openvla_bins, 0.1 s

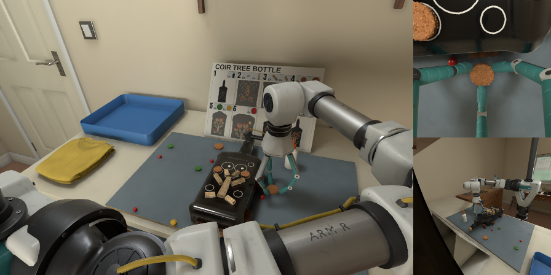R 200 152 750, 7 83 55, 84 -35 41, 32, tips 0 -22 199, 19 11 199, -20 12 199. Camera 576, -7 -83 -55

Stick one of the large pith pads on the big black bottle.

127 123 125 128 128 128 25 128 128 128 128 128 128 128 128 128
